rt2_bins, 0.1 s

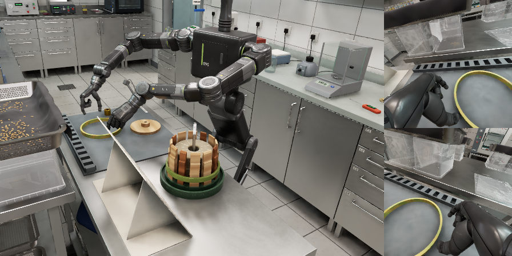R 501 -435 66, 12 41 -90, 96 -29 0, 43, tips 15 7 124, 15 86 125, 6 43 74, -10 41 66, -21 39 60. L 531 -214 67, 2 -42 -91, -100 -5 0, 42, tips 15 -7 124, 15 -86 125, 6 -43 74, -10 -41 66, -21 -39 60. Base. Camera 1374 872 741, -71 -54 -45, -62 78 5

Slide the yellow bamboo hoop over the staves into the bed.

0 128 128 124 128 128 128 147 128 130 128 128 127 128 128 128 128 128 128 128 128 128 128 127 127 124 128 128 128 146 128 128 128 128 129 128 128 128 128 128 128 128 128 128 128 128 128 128
